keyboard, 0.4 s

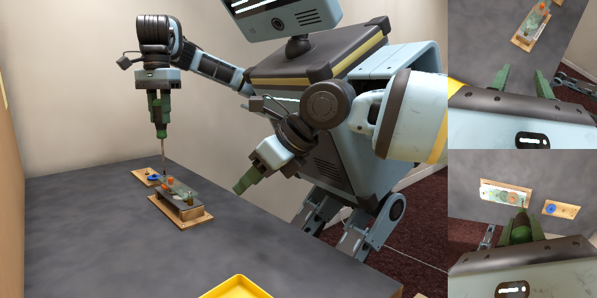R -164 98 701, -1 100 -1, -86 0 51, 29. L 42 197 496, -54 75 39, 58 -1 81, 50. Base. Camera 322, -1 25 97, 100 2 0

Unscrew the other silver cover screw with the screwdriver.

R> q46 x28
